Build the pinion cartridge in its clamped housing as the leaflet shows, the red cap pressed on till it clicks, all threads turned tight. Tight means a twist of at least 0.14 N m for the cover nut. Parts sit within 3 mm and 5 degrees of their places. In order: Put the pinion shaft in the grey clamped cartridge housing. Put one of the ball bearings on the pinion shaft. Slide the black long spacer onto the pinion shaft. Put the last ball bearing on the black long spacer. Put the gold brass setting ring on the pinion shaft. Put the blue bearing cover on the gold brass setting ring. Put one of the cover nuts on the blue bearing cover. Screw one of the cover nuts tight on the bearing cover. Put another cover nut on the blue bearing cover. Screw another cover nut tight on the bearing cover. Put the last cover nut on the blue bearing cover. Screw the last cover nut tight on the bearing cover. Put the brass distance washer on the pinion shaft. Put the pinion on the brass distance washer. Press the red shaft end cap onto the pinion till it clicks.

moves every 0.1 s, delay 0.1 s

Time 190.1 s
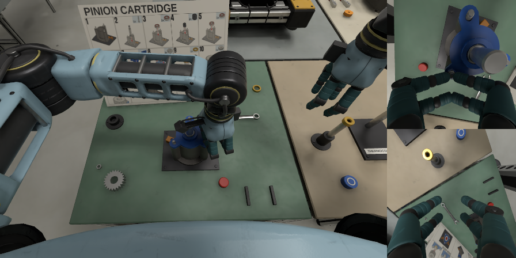C561 R570582312499600500451500413034t519475631i519525631m481525631r481475631e623545259 L512610301500600500473500596004t519510609i519490609m481495607r481506607e435557301

L499501498500506500500t500491494i500513491m500509493r500491493
L499500498500506499500
L499500498500506499500t500491493i500514489m500510492r500490492
L499500498500506499500
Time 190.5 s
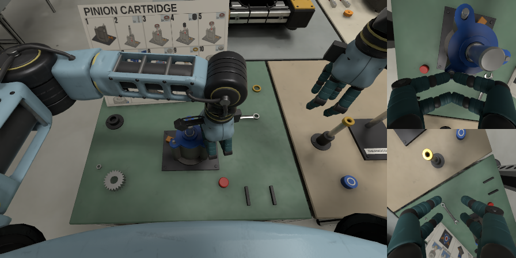C561 R570582312499600500451500413034t519475631i519525631m481525631r481475631e622545259 L512610300499600500481500598003t519509609i519490609m481495607r481506607e436557301

L499501498500506500500
L499501498500506500500t500490493i500515488m500511491r500489491
L499501498500507500500
L499501498501507500500t500489491i500516486m500512489r500488489
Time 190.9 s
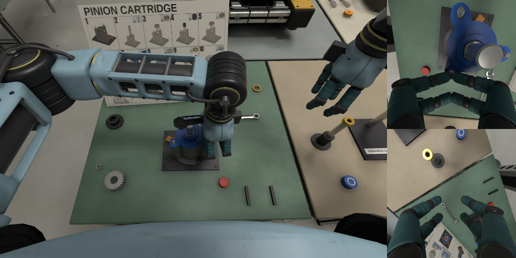C561 R570582312499600500451500413034t519475631i519525631m481525631r481475631e622545259 L512610300500600500487500599003t519509609i519490609m481495607r481505607e435556301

L499501498501507500500
L499501498500507500500t500488491i500517485r500487489
L499501498500507499500i500518484m500513488r500487488
L499501498500507499500
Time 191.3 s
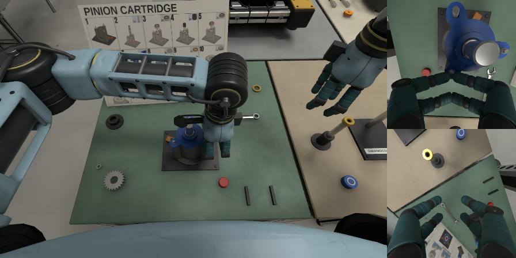C561 R570582312499600500451500413034t519475631i519525631m481525631r481475631e622545259 L512610300499600500494500600003t519510609i519490609m481495607r481505607e436556302

L499501498500507499500t500487490i500519483m500514487r500486488
L499501498500507500500
L498501498500507500500
L498501498500507500500
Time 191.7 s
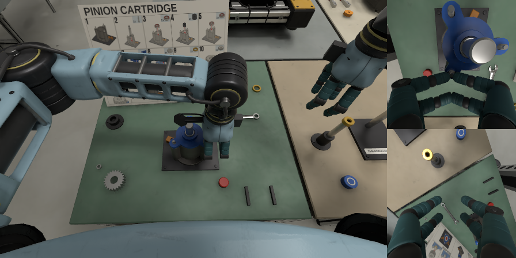C561 R570582312499600500451500413034t519475631i519525631m481525631r481475631e622545259 L512610300500600500500500600004t519510609i519490609m481495607r481505607e436556302

L498501498500507500500
L498501498500507499500
L498501498500507499500
L498501498500507499500
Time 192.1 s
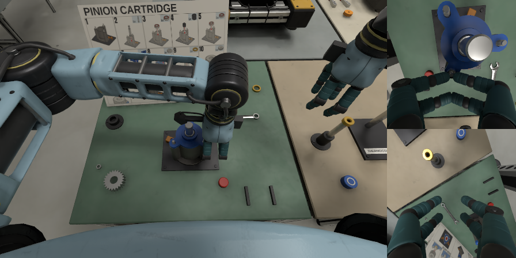C561 R570582312499600500451500413034t519475631i519525631m481525631r481475631e622545259 L512610299499600500507500600004t519510609i519490610m481495607r481505607e436556302

L498501498500507500500
L497501498500507500500
L497501498501508500500
L497501498501508500500
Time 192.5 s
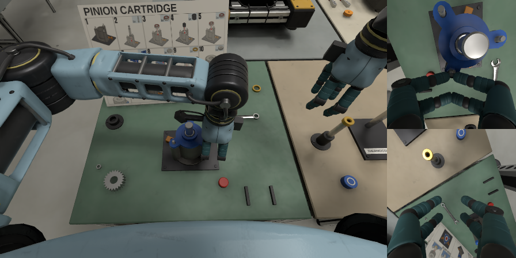C561 R570582312499600500451500413034t519475631i519525631m481525631r481475631e622545259 L512610299500600500514500599004t519510610i519490610m481495607r481505607e436556302

L497501498500507499500
L497501499500507499500
L497501499500507499500
L497501499500507500500
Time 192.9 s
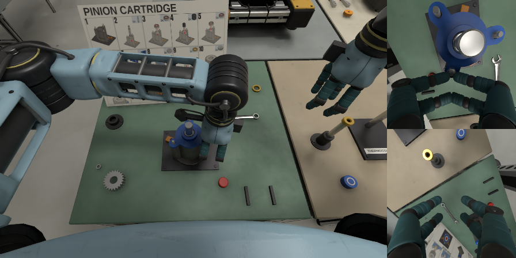C561 R570582312499600500451500413034t519475631i519525631m481525631r481475631e622545259 L512610298500600500521500598004t519510610i519490610m481495607r481505607e435556302

L497502499500507500500
L496502499500506500500
L496501499500506500500
hold
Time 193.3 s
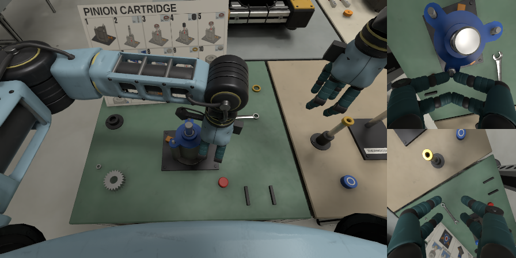C561 R570582312499600500451500413034t519475631i519525631m481525631r481475631e622545259 L512610298500600500528500596004t519510610i519490610m481495607r481505607e435556302

hold
hold
hold
Lt500493495i500511492m500508494r500492494
Lt500500499i500500499m500500499r500500501
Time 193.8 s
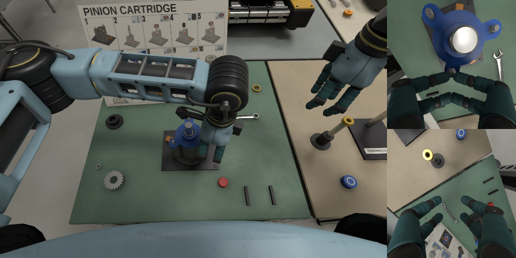C561 R570582312499600500451500413034t519475631i519525631m481525631r481475631e622545259 L512610298499600500531500595004t519510610i519490610m481495607r481505607e435555302

Lt500502500i500498500m500498500r500502500
L497501500t500505500i500495500m500496500r500504500
Lt500506500i500494500m500493500r500506499
Lr500506501
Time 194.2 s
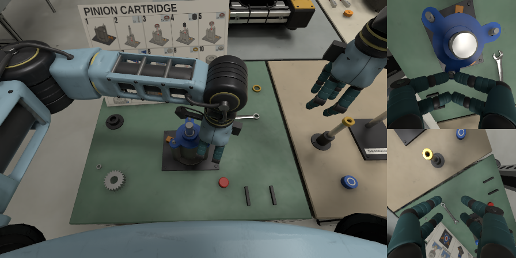C561 R570582312499600500451500413034t519475631i519525631m481525631r481475631e623545259 L512610298499600500531500595008t519512610i519488609m481493608r481508608e436556301

Lt500501499i500499499m500495501r500505501
Lm500497501
Lt500499500r500502501
Lt500499500i500501500
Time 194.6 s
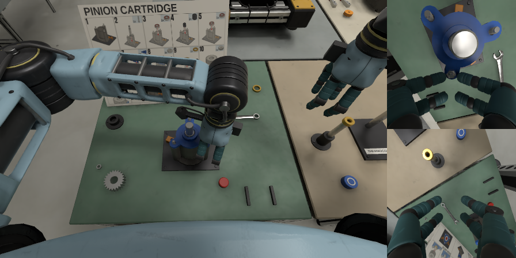C561 R570582312499600500451500413034t519475631i519525631m481525631r481475631e622545259 L512610298499600500532500595015t519516609i519484609m481487608r481513608e436556301

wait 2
Rt500498501i500502501m500502501r500498501
Rt500488503i500512503m500512503r500488503
Rt500476503i500527503m500527503r500473503
Rt500467500i500534500m500536500r500467501
Rt500470497i500531497m500531497r500469497
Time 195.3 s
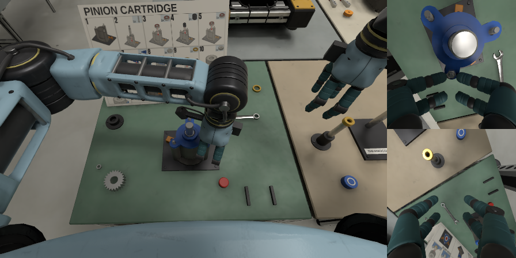C561 R570582312499600500451500413055t519464634i519535634m481535634r481465633e623545259 L512610298499600500532500595013t519515609i519485609m481486609r481514609e436556301

Rt500481497r500480497
hold
Rm500504499
hold
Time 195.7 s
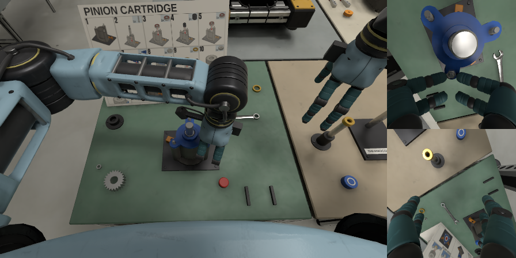C561 R570582312499600500451500413112t519434631i519564632m481564631r481435631e623545259 L512610298499600500532500595013t519515609i519485609m481486609r481514609e436556301

Rt500512500i500489500m500488500r500512500 L499494499t500504500i500496500m500495500r500505500
Rm500488500r500512500 L499483499
Rt500511500i500489500m500489500r500511500 L496467500500502499500
Rt500510499i500490499m500490499r500510499 L491452502500507500500
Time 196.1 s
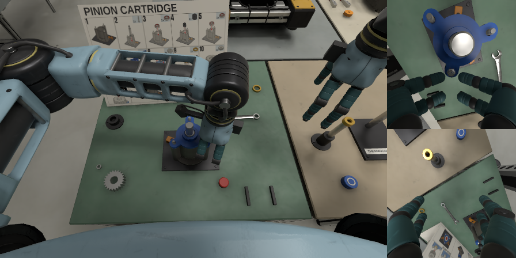C561 R570582312499600500451500413096t519444631i519556632m481556632r481444632e623545259 L512607298500600500532500595020t519518609i519482609m481482609r481518609e436555301

Rt500511498i500490499m500490499r500510499 L480450506500516500500
Rt500511494i500489496m500489496r500510496 L466458512500528500500
Rt500514486i500488489m500488489r500512489 L451473518500540500500
Rt500516483i500483482m500483482r500517482 L439486522500550500500
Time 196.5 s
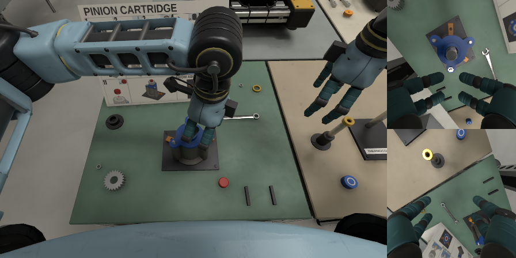C561 R570582312499600500451500413070t519458628i519544630m481544630r481455630e622545259 L505593301500600500550499587021t519519609i519481609m481481609r481519609e430548301

Rt500513486i500485484m500485484r500515484 L432498521500556501500
Rt500509491i500489488m500489488r500511488 L429508516500559501500
Rt500509495i500491492m500492492r500509492 L429519507500560501500
Rt500508497i500492495m500492495r500508495 L431529496500560501500
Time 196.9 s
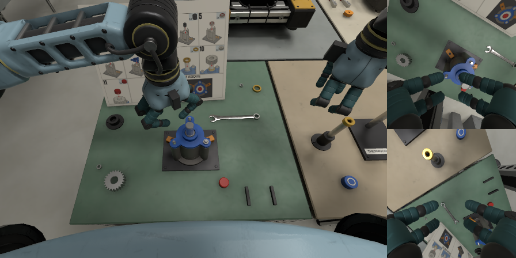C561 R570582312499600500451500413040t519473612i519529614m481528614r481471614e623545259 L487591307501600500587499549021t519519609i519481609m481481609r481519609e412549296

Rt500503499i500493498m500493498r500508498 L433537486500559501500
Rt500503500i500497499m500497499r500503499 L434541480500557501500
Rt500502499i500498499m500498499r500502499 L436543477500556501500
Rt500504498i500496497m500496497r500504497 L437544477500556501500
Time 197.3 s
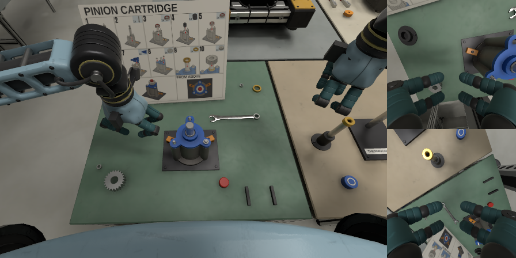C561 R571582312499600500451500413025t519480609i519521609m481521609r481479609e623545259 L462604304501600500597499476021t519519609i519481609m481481609r481519609e392554282

Rt500501499i500498499m500498499r500502499 L438544476500556501500
Rt500500501i500499501m500499501r500501501 L438544477500556501500
Rt500499501 L440542477500553501500
L445538479500549501500
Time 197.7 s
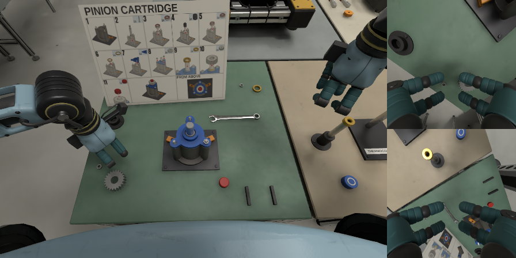C561 R571582312499600500451500413021t519482608i519519608m481519608r481482608e623546259 L444617298501600500569500428021t519519609i519481609m481481609r481519609e377556260

L455531482500540501500
L467523487500530501500
L479515492500520501500
L489507496
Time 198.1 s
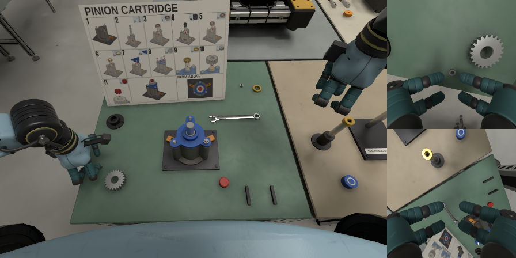C561 R571582312499600500451500413022t519481609i519519609m481519609r481481609e623546259 L427629292500600500524500403021t519519609i519481609m481481609r481519609e372553244

hold
L499500499
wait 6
R501500499 L501500499
hold
hold
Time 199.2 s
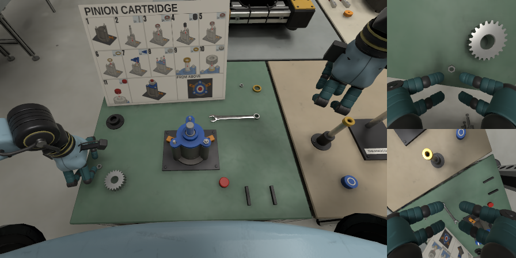C561 R571582312499600500451500413022t519481609i519519609m481519609r481481609e623546259 L425630291499600500518500402021t519519609i519481609m481481609r481519609e372553241

hold
L499506500500504499500
L498512500500508499500
L498518500500508500500
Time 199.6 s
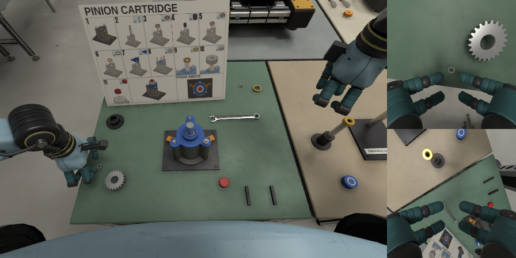C561 R571582312499600500451500413022t519481609i519519609m481519609r481481609e623546259 L425631291500600500516500401021t519519609i519481609m481481609r481519609e372553242

L499519499
L500514499
L500507499501501500500
hold
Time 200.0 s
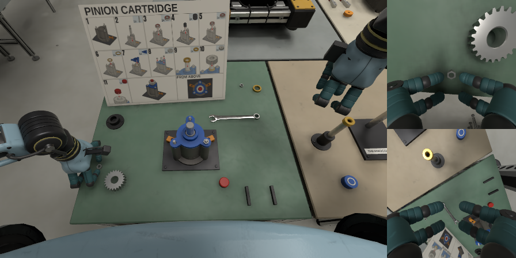C561 R571582312499600500451500413022t519481609i519519609m481519609r481481609e623546259 L425637291500600500511500401021t519519609i519481609m481481609r481519609e372555243

L500500499
hold
hold
Lt500495500i500505500m500505500r500495500
hold
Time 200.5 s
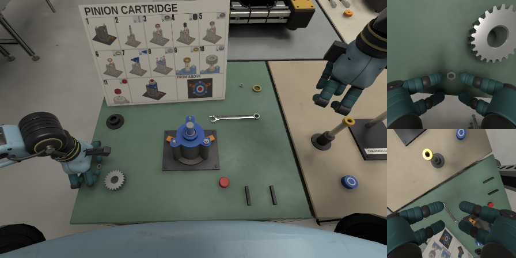C561 R571582312499600500451500413022t519481609i519519609m481519609r481481609e623546259 L425637291500600500510500401021t519519609i519481609m481481609r481519609e372555243

Lt500495500i500505500r500495500
Lt500495500i500505500m500505500r500495500
Lt500495500i500505500m500505500r500495500
Lt500495500i500505500r500495500
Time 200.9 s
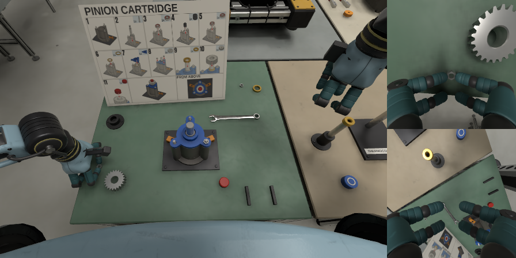C561 R571582312499600500451500413022t519481609i519519609m481519609r481481609e623546259 L425637291500600500510500401009t519512609i519487609m481487609r481513609e372555243

Lt500501500i500499500m500505500r500495500
Li500499499m500505500r500495500
Lr500495500
Lt500499499i500501499r500498500
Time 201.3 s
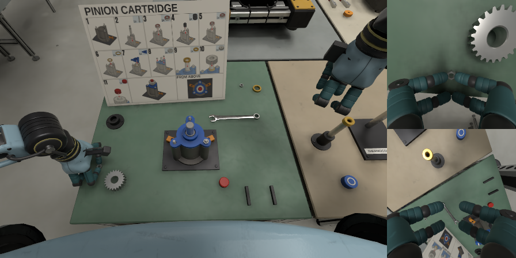C561 R571582312499600500451500413022t519481609i519519609m481519609r481481609e623546259 L425637292500600500510500401009t519512610i519487610m481492609r481508609e372555243

Lt500497498i500504498m500501498r500498498
Lt500496498i500505497m500502497r500498497
Lm500503497r500497497
Li500504498
L500498499i500503500
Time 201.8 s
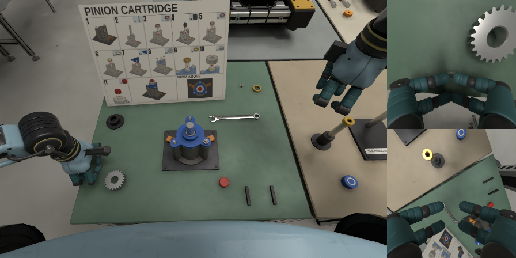C561 R571582312499600500451500413022t519481609i519519609m481519609r481481609e623546259 L425637291500600500510500401004t519509608i519490607m481493608r481506608e372555243

L500493499i500504499r500497498
L500485499t500498499i500504498m500504498
L500477499t500497498i500505496r500496497
L500473499t500496498m500505497r500495497
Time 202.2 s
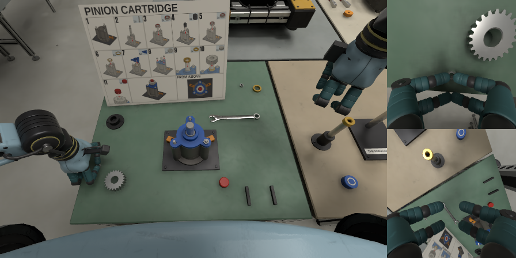C561 R571582312499600500451500413022t519481609i519519609m481519609r481481609e623546259 L425634291500600501510501401003t519510608i519490608m481494608r481506608e372554242

L500474499i500506496m500505497r500494496
L499481499
L500489499m500506496
hold
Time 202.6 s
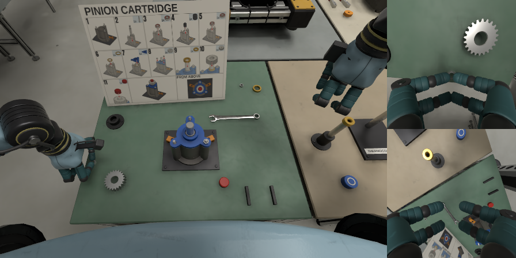C561 R571582312499600500451500413022t519481609i519519609m481519609r481481609e623546259 L425627291500600501510501401003t519510608i519490608m481494608r481505608e372552240

hold
hold
L505492504500496500500
L512484509500492500500
L524472519500485500500
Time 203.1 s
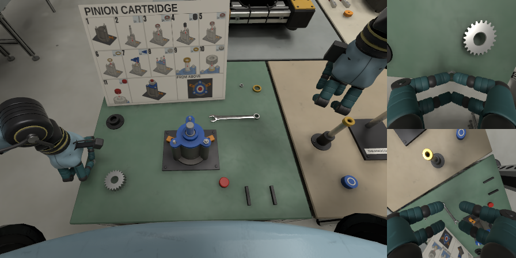C561 R571582312499600500451500413022t519481609i519519609m481519609r481481609e623546259 L425625292500600500511500401003t519510608i519490608m481494608r481505608e372552240

L536463526500478500500e510505548
L547457530500470500500e517502562
L556456528500465500500e525501569
L565463518500459500500e533501571
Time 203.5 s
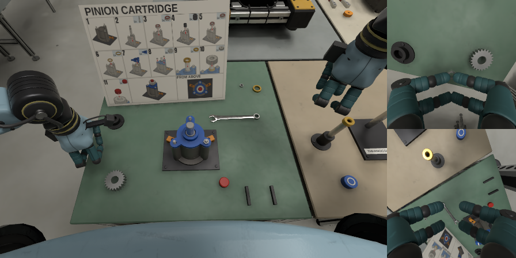C561 R571582312499600500451500413022t519481609i519519609m481519609r481481609e623546259 L436615299500600500533500405003t519510609i519490608m481494608r481505608e375554253

L573472505500456499500
L577484491500453499500
L578492482500453499500
L574497477500455499500
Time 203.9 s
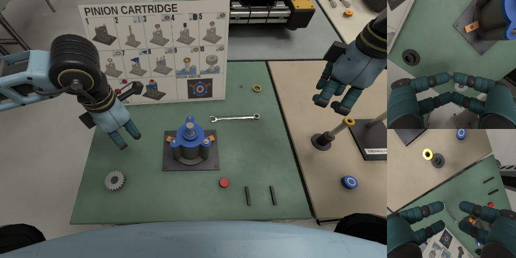C561 R571582312499600500451500413022t519481609i519519609m481519609r481481609e623546259 L458605303500600500573500431003t519510609i519490608m481494608r481505608e387554276

L568499477501459499500
L554500481500467499500
L538500486500476499500
L521500491500486499500
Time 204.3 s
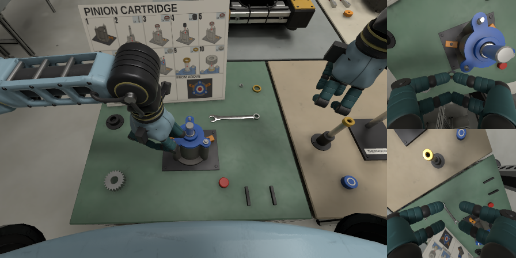C561 R571582312499600500451500413022t519481609i519519609m481519609r481481609e623546259 L481604296499600500596501472003t519510609i519490608m481494608r481505608e405556292

L509500495
hold
hold
hold
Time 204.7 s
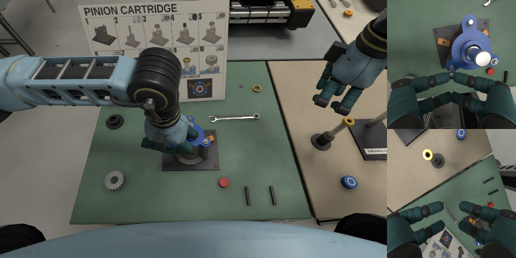C561 R571582312499600500451500413022t519481609i519519609m481519609r481481609e623546259 L486604294500600500599500484003t519510609i519490608m481494608r481505608e410557295

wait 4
L498500499
hold
hold
hold
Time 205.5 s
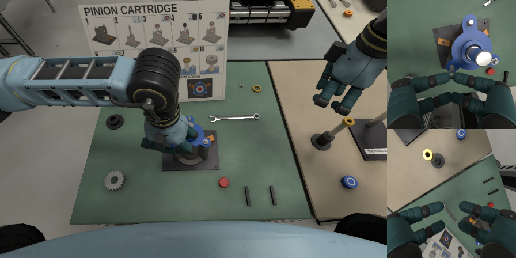C561 R571582312499600500451500413022t519481609i519519609m481519609r481481609e623546259 L486604294500600500599500484003t519510609i519490608m481494608r481505608e410557295

L499505500
L499509501
L500511501
L500509500
L500508500
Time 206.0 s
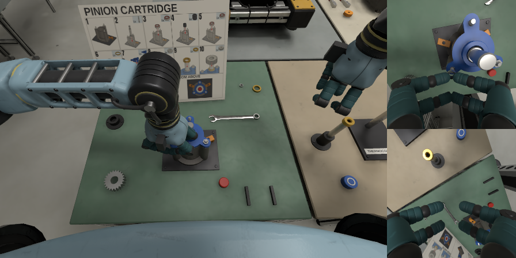C561 R571582312499600500451500413022t519481609i519519609m481519609r481481609e623546259 L486606295500600500599500484003t519510609i519490608m481494608r481505608e410558294

L499507499
L498505499500504500500
L497502500500510500500
R499499499 L495500501500524500500
